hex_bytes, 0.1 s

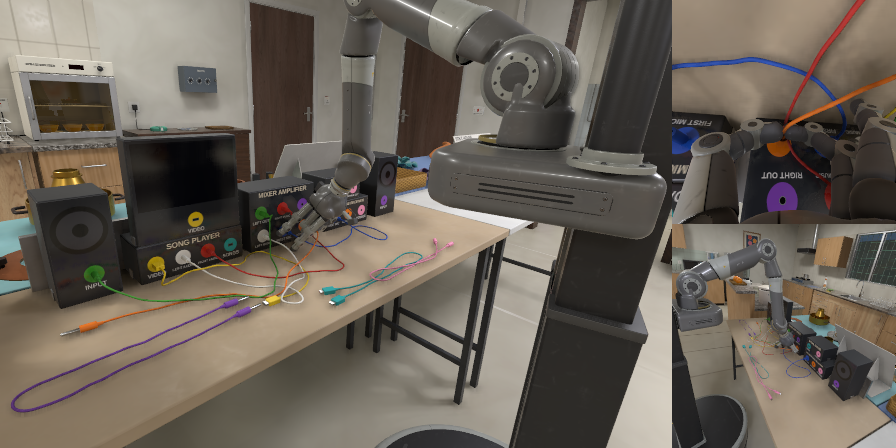R -62 402 1097, -44 84 31, -62 -4 -78, 0, tips 0 -13 156, 30 95 176, 0 9 158, -30 105 172. Base. Camera 437, 1 32 95, 100 -4 0

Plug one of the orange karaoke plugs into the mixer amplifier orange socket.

7F3803817800800800FFF800800800800800800800800800800800800800800800
